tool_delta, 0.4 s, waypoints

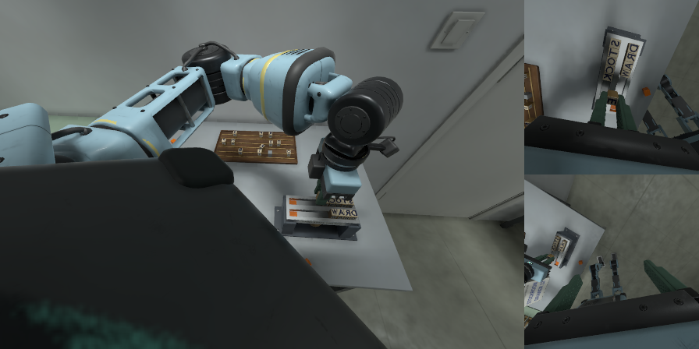R 315 85 -15, 0 100 0, 65 0 -76, 110. L 132 336 211, -1 100 1, -7 1 -100, 17. Base. Head 50 51. Camera 479, 0 78 63, 100 0 0

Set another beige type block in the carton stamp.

R500500500500500500500 L519517524499501500483 B500500500 E499500
